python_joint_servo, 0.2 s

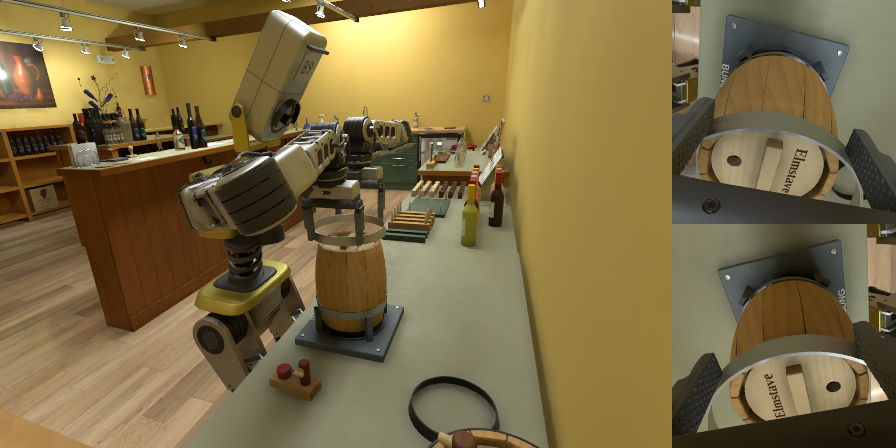R joints 105 39 -78 134 113 -92 8, 264 -90 280, 0 8 -100, -100 0 0, 101. L joints 104 35 -77 132 112 -93 10, 264 75 280, 0 -8 -100, 100 0 0, 100. Torso joints 424. Base. Camera 557 -791 554, -36 88 -31, 93 37 -5
right.servo_j([1.836, 0.674, -1.360, 2.335, 1.974, -1.607, 0.141])
right.gripper.move(0.101)
left.servo_j([1.813, 0.604, -1.342, 2.310, 1.950, -1.619, 0.183])
left.gripper.move(0.100)
torso.move(0.424)
base.move(0.000, 0.000, 0.000)

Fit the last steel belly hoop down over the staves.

right.servo_j([1.819, 0.675, -1.365, 2.347, 1.951, -1.579, 0.146])
right.gripper.move(0.100)
left.servo_j([1.797, 0.608, -1.346, 2.321, 1.925, -1.594, 0.185])
